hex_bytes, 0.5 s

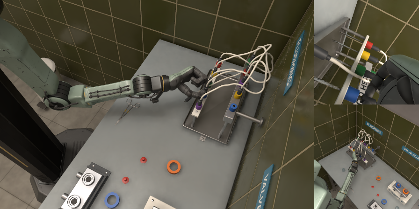R 204 758 568, 88 18 -44, 46 -12 88, 0, tips 22 42 128, 25 68 130, 8 54 76, -14 52 68. Base. Camera 1770, 0 83 55, 100 0 0

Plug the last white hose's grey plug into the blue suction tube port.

8DB7BA83C800800800FFF80A8467CC80F7CA7BE800800800800800800800800800
